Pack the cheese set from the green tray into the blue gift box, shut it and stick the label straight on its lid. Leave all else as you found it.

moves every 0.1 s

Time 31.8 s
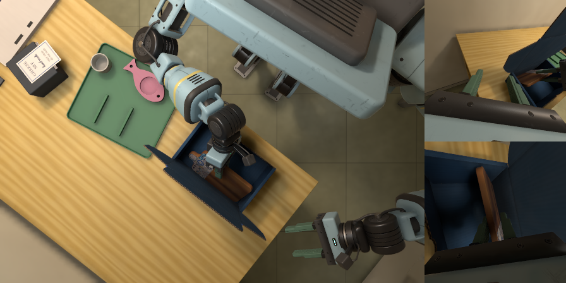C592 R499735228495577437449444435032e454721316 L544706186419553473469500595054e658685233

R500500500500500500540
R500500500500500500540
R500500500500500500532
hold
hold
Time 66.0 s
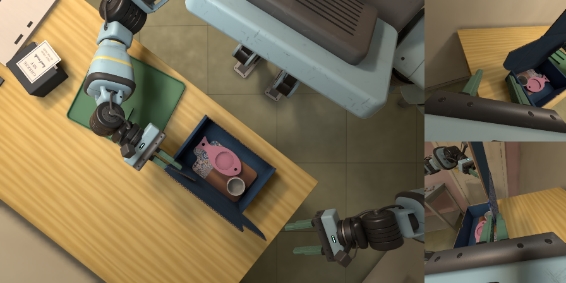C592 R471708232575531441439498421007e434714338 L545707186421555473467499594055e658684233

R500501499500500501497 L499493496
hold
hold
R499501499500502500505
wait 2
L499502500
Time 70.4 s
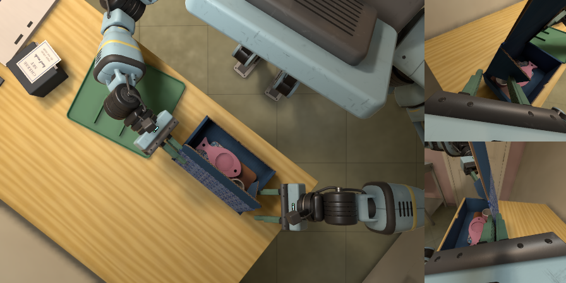C592 R477709239568529432443462427006e432720348 L523715208421560490500516599055e643686222

R508510511484500511500 L505511510493506496500
R508511511485500511500 L505512509494506496500
R507513510485500511500 L505513509494506497500
R507514509485500511500 L503513508493506497500
R506514508485500511500 L502513507493506496500
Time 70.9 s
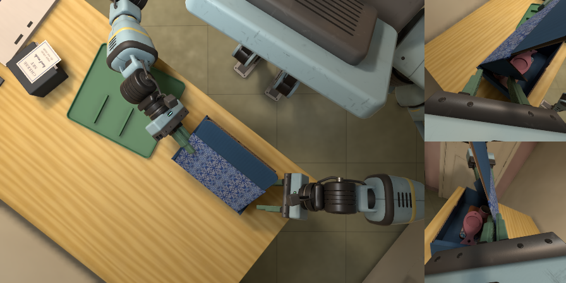C592 R482714245562523425455432442006e433727358 L526722213424564490512529595055e645687223

R505514507487500510500 L502513506494505497500
R503513505489500508500 L501511505496505498500
R502510503492500505500e503507509 L501508503497504498500
R500507500496500502500 Le500497500
L499501500
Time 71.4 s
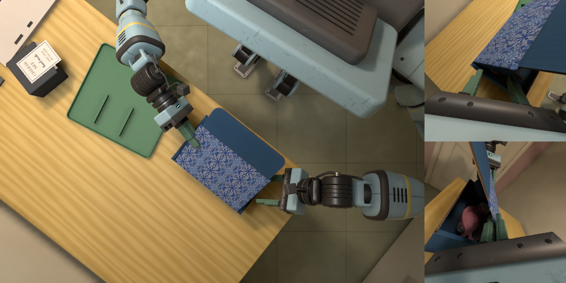C592 R484719248559518421466417455006e434730363 L527727216426567491521536591055e645688223

R499503498
hold
hold
L504498498
L511494496499500499500
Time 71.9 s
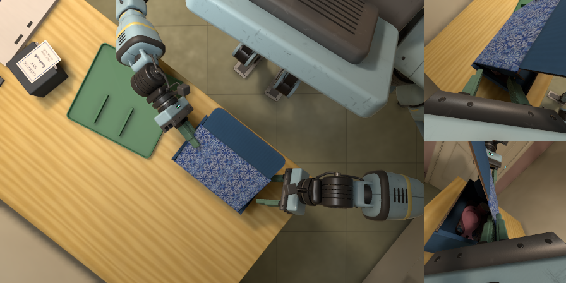C592 R484719248559518422466417455006e435730363 L528726216426567491521535591055e645687224

L520487494498500499500
L525479493497501499505
L523469497496501498500
L516460503495501497500
L506457509495501497500
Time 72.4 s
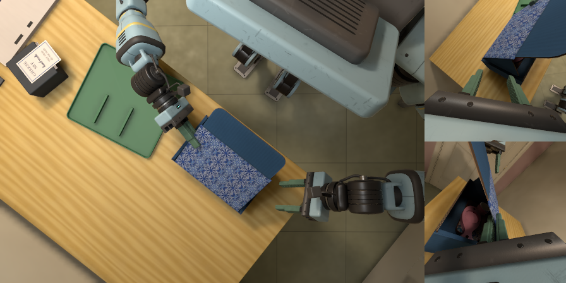C592 R484719248559518422466417455006e435730363 L539712214428568487523541588055e655683230

L497460512495501497500
L484469515495502497500
Re501503501 L471479519496502498500e466486479
L462488523496501498500e456484477
L458494527495501498500e449485477
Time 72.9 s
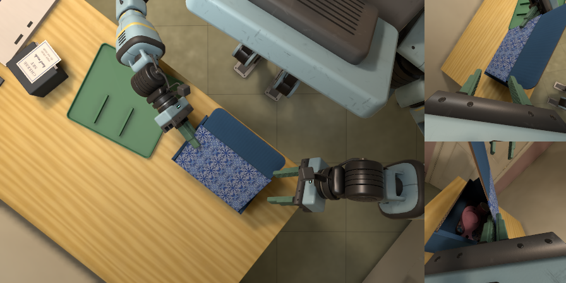C592 R484719248559518422466417455006e434730363 L529697224431570483528547584060e640676221

L459498532495501498500e445486480
L463500536494501498500e443485485
L467502538494501497500e442483490
L468502537495501497500e441481496
L468501535496501498500
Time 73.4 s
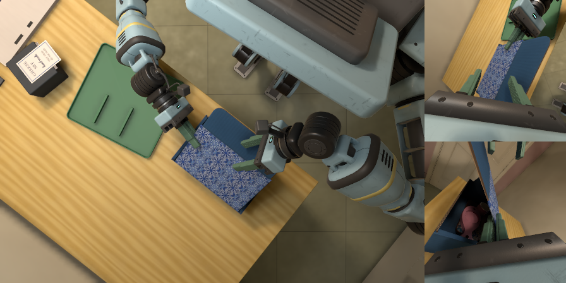C592 R484719248559518422466417455006e434730363 L509696244434572477532554578060e609667214

L469502533496501498500
L474504527497501499500
L481507521498501500500
L491511514
L499514509e492503501
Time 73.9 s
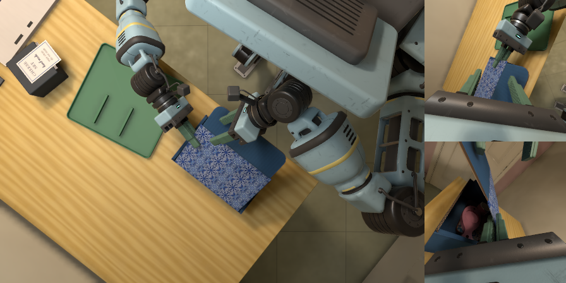C592 R484719249560518422467417455006e435730363 L497699257435572474534557575059e586664216

L502517506e497506499
L502520504e497509499
L500525502
L498527500501501499500
L496527496
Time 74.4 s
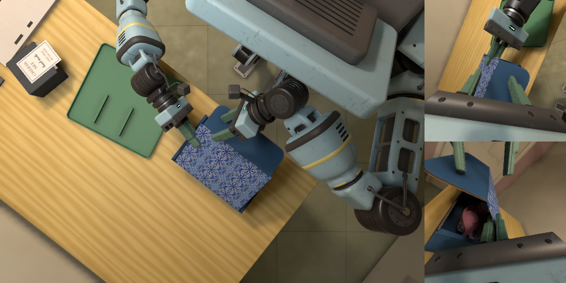C592 R484720249560518422468417455006e435731363 L498709259435571474534558574059e585668216

L494526493
L492523489
L491519486
L492513486e504507498
R499499498500502498500 L494508487e504501499
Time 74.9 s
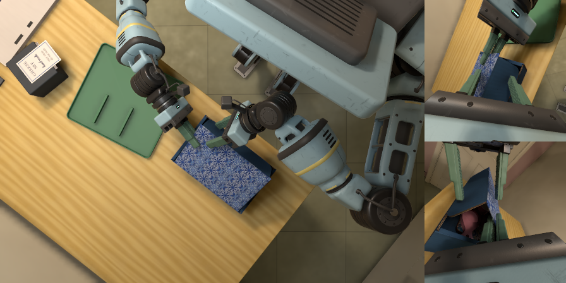C592 R484720248559518422466417455006e434731363 L494719254435572475535557575060e585675215

R500502501497501500500 L497506492e503503499
R501505503495500502500 L500509497e500506500
R501508503493499504500 L501511499
R501509503492499505500 L501511499
R501509503493500504500 L502509499
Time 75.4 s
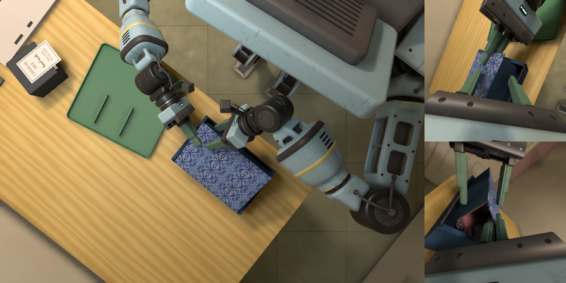C592 R485722249558515420473411464006e436733365 L494723253435572476535556575060e585678214

R501507502495500503500 L502506499499500500510
R500505501497499502500 L502503500500499499500
R499503501499500500518 L502501503501499497500
R498503502 L503498507502500494500
R497501504 L505497511503500491500
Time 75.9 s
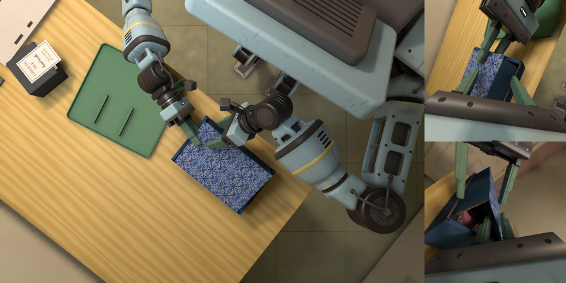C592 R485724250557513419476408468024e437735367 L495724255439576476537554576070e584677215

R490498510 L507496514504500489500
R480496516 L507496515504500489500
R474496520 L505498514503500491500
R473496521 L505501512503500493500
R479496516 L504506508
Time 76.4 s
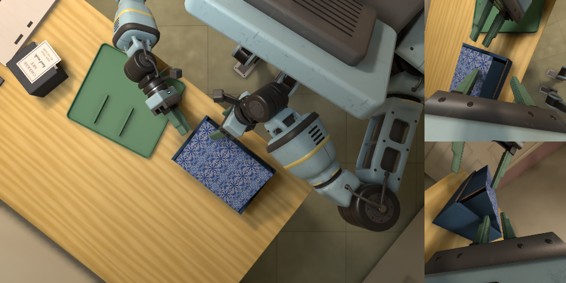C592 R474723259557513419476408469024e436733378 L498723262453586481545542579070e577672217

R486498510500500500520 L503512506e498502500
R489500508501501500500 L503519506
R486499509501503501500 L504522506
R477499516502507501500 L504523506
R467499523503511502500 L503522505
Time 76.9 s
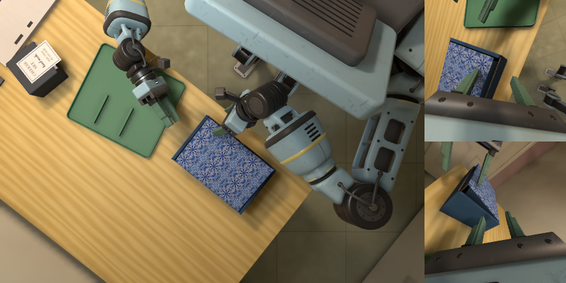C592 R465722265552515416475409468044e434729386 L500731265453587482545541579070e576676217

R460498528504512502500 L502519504
R457498530505513502500 L501514502
R455499531505514503500e497459542 L501510501
R455499531505514503500 L501506501
R455500532505515502500 L501500501
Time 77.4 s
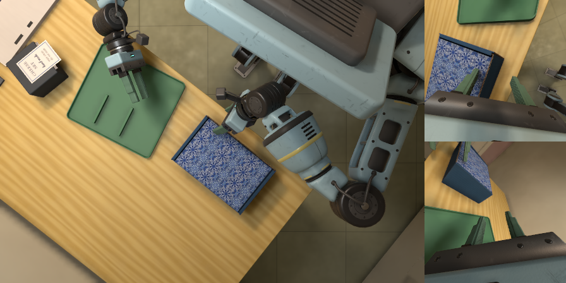C592 R441721281529525407471410467044e432710409 L500737265454587482546541579070e575681217

R457500531505514502500e503445530 L501494502
R468501523504510502500e501449517 L501490501
R481501513502506502500e499461507 L501489500
R486501509502505501500e499466503 L501490500
R486501510502505501500e501473503 L501490501e501496500
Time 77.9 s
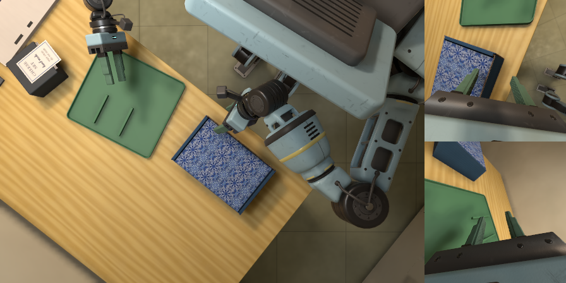C592 R426721292511532406468411466044e433685417 L501733266454587482546541579070e575678217

R485501511502505501500 L501489501e501489501
R482502513502506501500 L501488500e501489501
R473505519503510502500 L502479498500501500500e507486499
R464505525504513503500 L505473492
R461506528505514503500 L508477480500503501500
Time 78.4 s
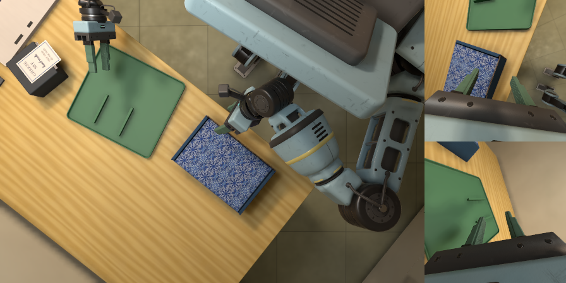C592 R412722301495536407466412468044e436675421 L502722265453587483546541579070e579671217

R462511529506514502500 L511488468500505502500
R463509527505514502500 L513493457499506503500
R464509526504512502500 L515497452499506504500
R465510526504510502500 L516497452500507504500
R468510525503508502500 L518497454500508504500
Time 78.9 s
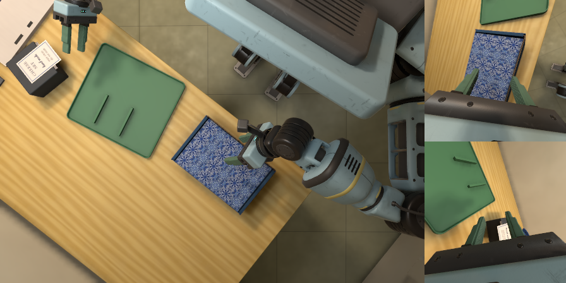C592 R392728317472543414462413469044e440671425 L509719242446584488552544573070e607675213

R471510522502506502500 L520497455499508505500
R475508518502504501500e502508503 L523497457499509505500e551509510
R482506513501503500500 L525496458499509505500e547505512
R490504508 L525496460499509505500
R495501504 L524496464499509505500
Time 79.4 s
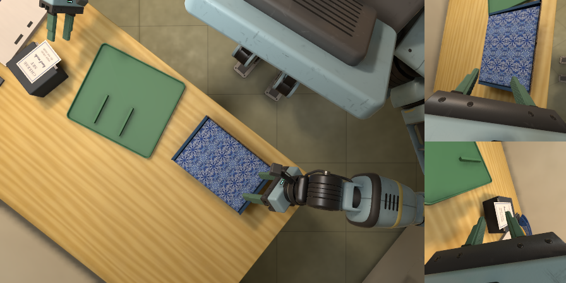C592 R380731325465545418461413470044e441675427 L522717218437578496559551563070e633680218

R499501501 L522497468499509505500
L516498478499506503500
L509498487499503501500
L504499494499502500500
hold
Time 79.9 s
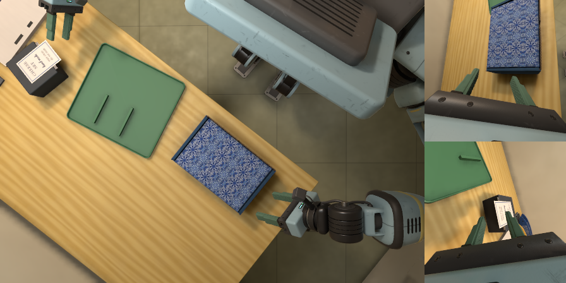C592 R380732326465545418461413469044e441675427 L530715207433574501562555556070e642682222

hold
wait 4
L500499501
hold
L500500500
hold
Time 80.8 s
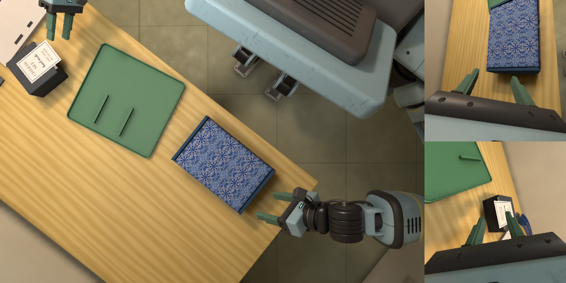C592 R380731326465545418461413469044e441675427 L530715208433574501562555556070e642682222

R499500499
R496502496
R492504492500501500500
R488504487
R485504485
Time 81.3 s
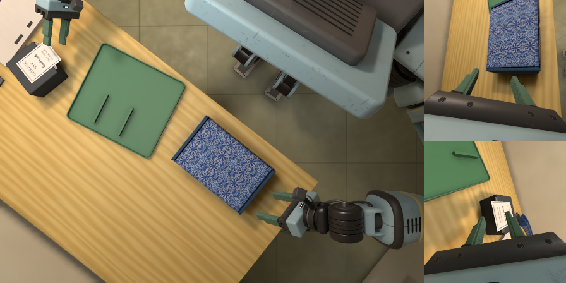C592 R376733321464545418461413470044e438677424 L530715208433574501562555556070e642682222

R484503487
R486501490
R491499493
R494499496
hold
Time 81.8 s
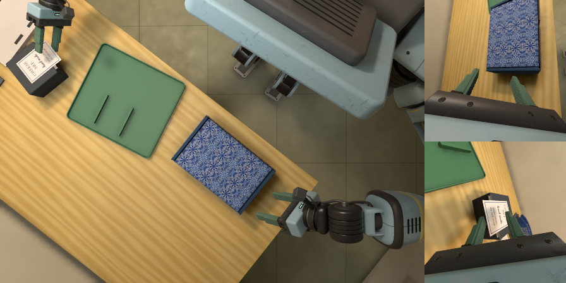C592 R370733317465545418461413469044e434681419 L530715208433574501562555556070e642682222

hold
R500499500500501500496
hold
R501500500500500500496
R500500500
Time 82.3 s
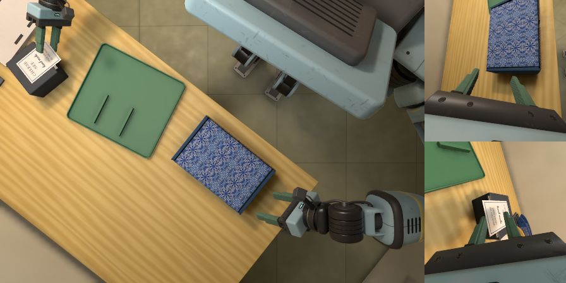C592 R370733317464545418460413470036e434681419 L530715208433574501562555556070e642682222

R500500500500500500496
R500501500
R500501500501500500496
R500500500
R500499500500500500496
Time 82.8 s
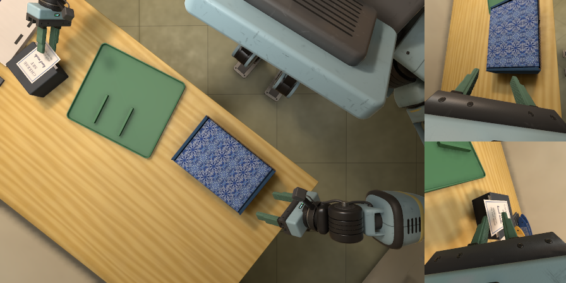C592 R370733317464546419460414469024e434681419 L530715208433574501562555556070e642682222

hold
R500500500500500500496
hold
R500501500500500500496
hold
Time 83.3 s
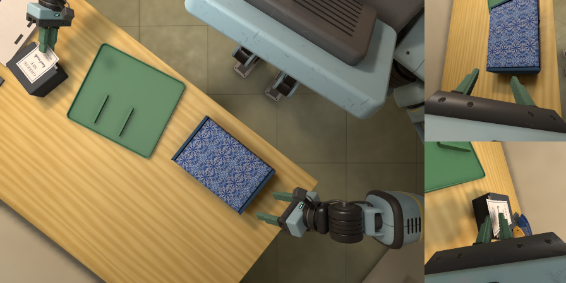C592 R370733317464545419460414469016e434681419 L530715208433574501562555556070e642682222

R500500500500500500496
hold
R500500500500500500497
hold
R500500500500500500497
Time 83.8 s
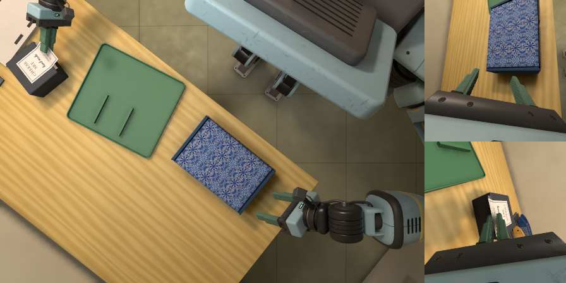C592 R370733317464545419460413469001e434681419 L530715208433574501562555556070e642682222

hold
hold
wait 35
R501501500
Re500505502
hold
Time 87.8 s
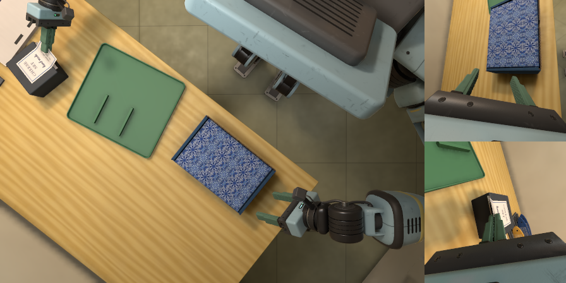C592 R370733317464545419461413470000e434682419 L530715208433574501562555556070e642682222

R501501499500499500500
hold
Re501505501 Le500500501
hold
hold
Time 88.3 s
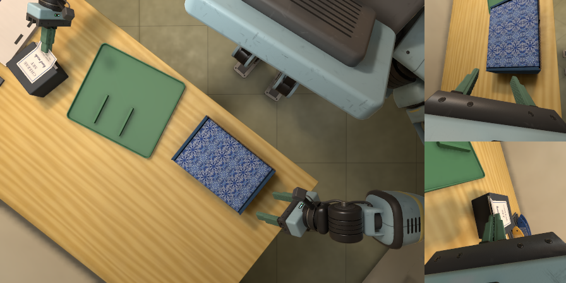C592 R370733317464545418461413470000e434684419 L530715208433574501562555556070e642682222

hold
R501500499
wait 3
R501500498
hold
hold
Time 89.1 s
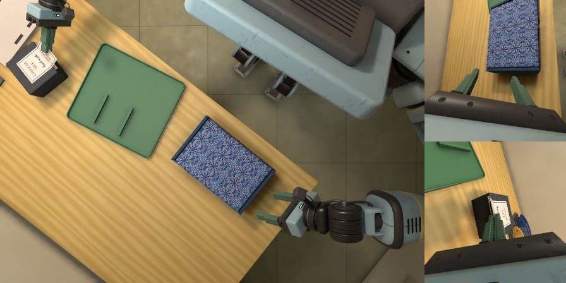C592 R370733317464545418461413470000e434684419 L530715208433574501562555556070e642682222

hold
hold
R501496499
R501492499
R501484499
R503478500e503496506
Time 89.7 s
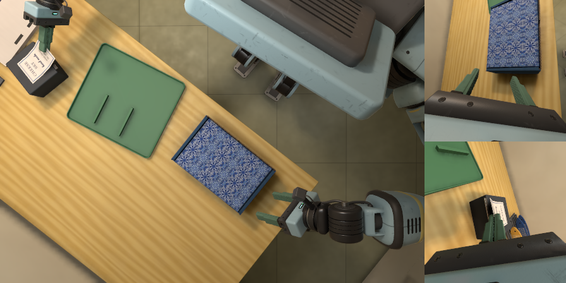C592 R371729317464545418461413469000e435682420 L530715208433574501562555556070e642682222

R503471502
R505466502e506495510
R512470498e506503510
R520472492500499500500
R531478485500498500500e503505506
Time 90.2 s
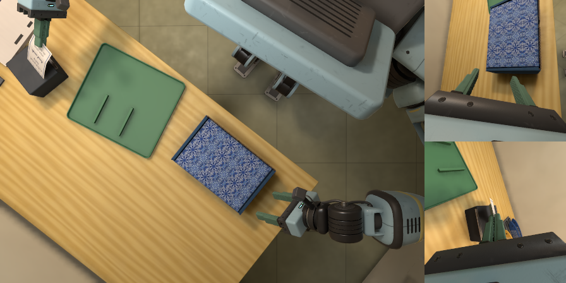C592 R378714315465545418461413469000e438681424 L530715208433574501562555556070e642682222

R538484478
R543491473500498500500
R546495471500497500500
R546495470499497500500
R546496470499497500500
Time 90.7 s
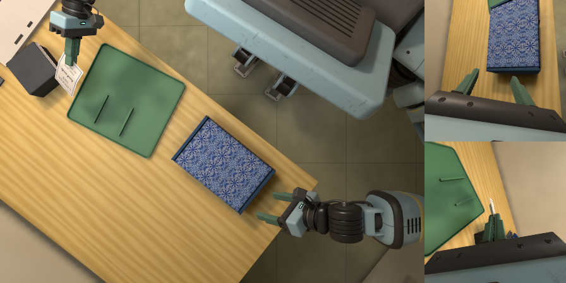C592 R402710301469545417463413467000e436683422 L530715208433574501562555556070e642682222

R546496470
R546497469500498500500e484506476
R546498469500497500500e482505470
R545499469500497499500e481501466
R546500469500498499500
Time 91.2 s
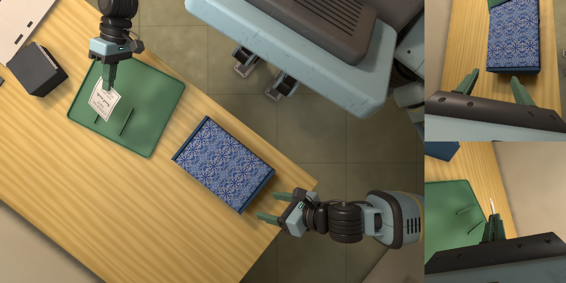C592 R426709284472545415464413466000e428686408 L530716208433575501562555556070e642682222

R548498469500498500500
R548499470500497500500
R546500470500497500500
R547499471500498500500
R547499472500498500500e496504439
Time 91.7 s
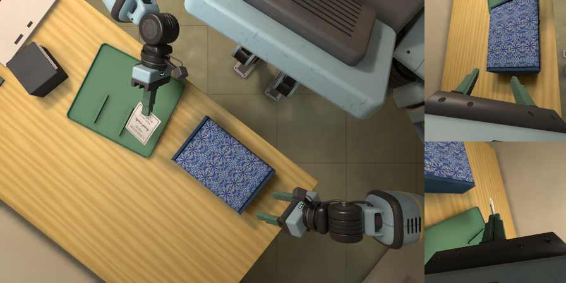C592 R453709267476545414465413464000e420689379 L530715208433575501562555556070e642682222

R547500472500497500500e501502439
R546500473499497500500e506503440
R544501475500498500500e510504442
R543501476500498500500e513498445
R542502476500498500500e516496448
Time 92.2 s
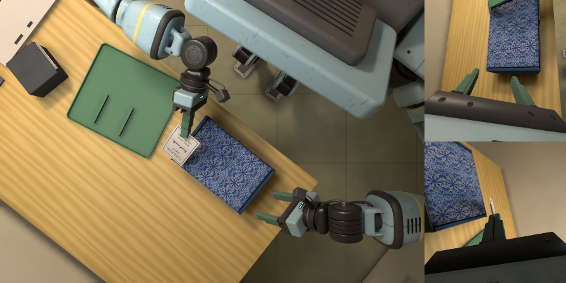C592 R477709253480545413467413463000e424690347 L530715208433575501562555556070e642682222

R540502477500498500500e520499452
R539503478500498500500e522502456
R539503478500498500500e523502459
R537503480500498499500e525503463
R534502482500498500500e523502469
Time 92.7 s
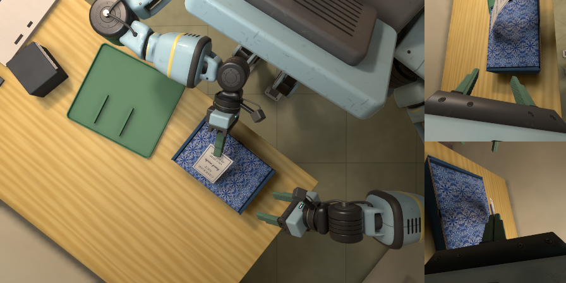C592 R498710241483545412468413461000e437690322 L530715208433574501562555556070e642682222

R524502487500498500500e517501479
R515501492
R507500496
hold
hold
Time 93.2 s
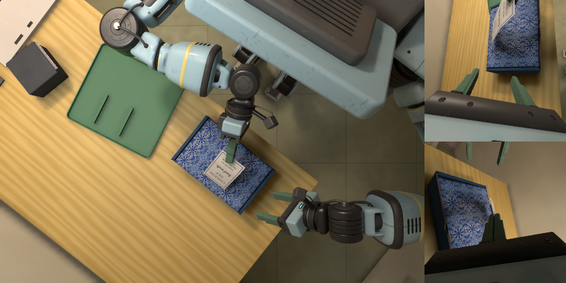C592 R504711238484545412469413461000e442690316 L530715208433574501562555556070e642682222

hold
R499505502500501500500 L494501503500500500496
R498511503500502500500 L487503507
R499517503500502500500 L476506512
R501520504 L467508517500500500496
